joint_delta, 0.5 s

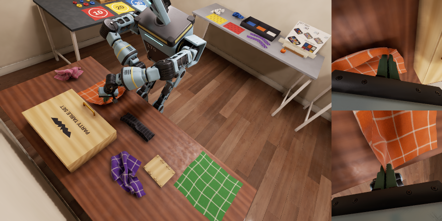R joints 125 -6 -113 93 95 -85 97, 412 31 76, 8 -31 -95, -3 -95 31, 2. L joints 126 11 -121 66 123 -52 103, 620 35 83, 6 -31 -95, 88 -44 19, 2. Torso joints 403. Base. Camera 1075 718 1005, -57 -30 -76, -63 75 19

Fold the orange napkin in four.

R465445481428486527491503 L483528473509499525475498
